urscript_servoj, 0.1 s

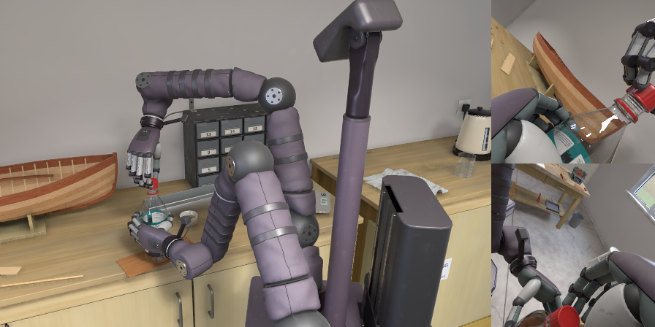R joints -33 6 -41 87 21 85 -92, 475 -291 259, 0 0 -100, 13 99 0, 27, tips 15 20 139, 21 62 140, 4 61 140, -12 57 136, -27 60 121. L joints -70 56 -17 120 18 -69 83, 477 -303 141, 21 -98 -1, -98 -20 -5, 60, tips 16 -6 140, 21 -81 141, 4 -80 140, -12 -80 136, -28 -81 121. Torso joints 489. Camera 115 851 806, 8 -92 -39, -100 -9 1
servoj([-0.5775, 0.1096, -0.7099, 1.5271, 0.3731, 1.4877, -1.6058]) # right
rq_move(195) # right
set_thumb([0.015, 0.020, 0.139]) # right
set_index([0.021, 0.062, 0.140]) # right
set_middle([0.004, 0.061, 0.140]) # right
set_ring([-0.012, 0.057, 0.136]) # right
set_little([-0.027, 0.060, 0.121]) # right
servoj([-1.2233, 0.9710, -0.2885, 2.0983, 0.3168, -1.1962, 1.4565]) # left
rq_move(122) # left
set_thumb([0.016, -0.006, 0.140]) # left
set_index([0.021, -0.081, 0.141]) # left
set_middle([0.004, -0.080, 0.140]) # left
set_ring([-0.012, -0.080, 0.136]) # left
set_little([-0.028, -0.081, 0.121]) # left
set_torso([0.489])

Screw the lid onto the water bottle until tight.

servoj([-0.5719, 0.1143, -0.7107, 1.5356, 0.3763, 1.4776, -1.6142]) # right
rq_move(230) # right
set_thumb([0.019, 0.057, 0.127]) # right
set_index([0.019, 0.039, 0.130]) # right
set_middle([0.005, 0.051, 0.136]) # right
servoj([-1.2224, 0.9719, -0.2881, 2.0982, 0.3162, -1.1969, 1.4576]) # left
rq_move(155) # left
set_thumb([0.013, -0.025, 0.138]) # left
set_index([0.020, -0.070, 0.139]) # left
set_middle([0.005, -0.076, 0.139]) # left
set_ring([-0.012, -0.077, 0.136]) # left
set_little([-0.027, -0.079, 0.121]) # left
